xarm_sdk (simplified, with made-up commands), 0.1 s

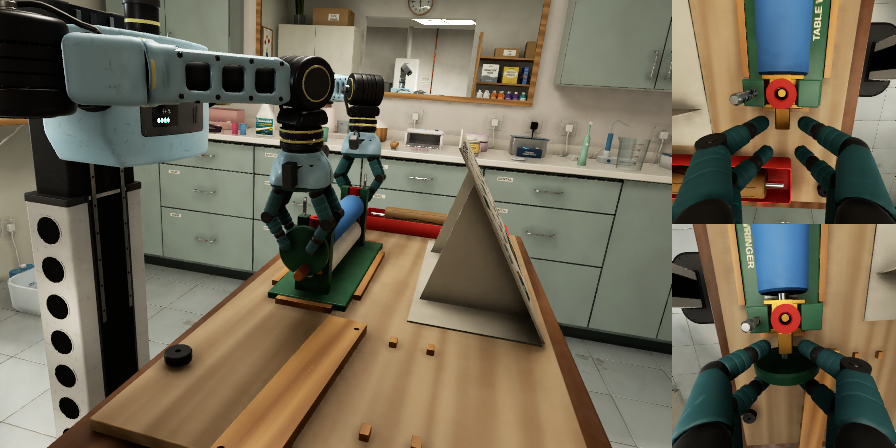R 455 -181 129, 3 9 -100, 100 -3 3, 27, tips 19 -21 131, 19 22 131, -19 19 131, -19 -19 131. L 453 182 128, 4 -7 -100, -100 -1 -4, 29, tips 18 22 131, 19 -23 131, -19 -20 131, -19 20 131. Base. Camera 667 -779 340, -25 93 -28, 96 28 6
right.set_servo_cartesian([455.0, -180.9, 129.2, 178.5, -4.9, 88.4])
right.set_gripper_position(208)
right.move_thumb(19.0, -21.1, 130.8)
right.move_index(18.6, 22.4, 131.2)
right.move_middle(-18.6, 19.5, 130.9)
right.move_ring(-18.6, -19.3, 130.5)
left.set_servo_cartesian([453.2, 182.3, 127.9, -177.6, -4.2, -89.7])
left.set_gripper_position(220)
left.move_thumb(18.5, 21.8, 130.7)
left.move_index(18.6, -23.3, 131.0)
left.move_middle(-18.6, -19.9, 131.2)
left.move_ring(-18.6, 20.0, 131.1)
base.move(0.0, 0.0, 0.0)

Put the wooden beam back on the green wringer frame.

right.set_servo_cartesian([455.1, -180.9, 141.6, 178.5, -4.9, 88.4])
right.set_gripper_position(194)
right.move_thumb(19.0, -20.5, 131.1)
right.move_index(18.6, 21.1, 131.5)
right.move_middle(-18.6, 20.8, 131.3)
right.move_ring(-18.6, -20.4, 130.5)
left.set_servo_cartesian([453.3, 182.3, 132.4, -177.6, -4.2, -89.7])
left.set_gripper_position(196)
left.move_thumb(18.5, 20.8, 130.8)
left.move_index(18.6, -21.2, 130.5)
left.move_middle(-18.6, -20.4, 130.4)
left.move_ring(-18.6, 20.5, 130.4)
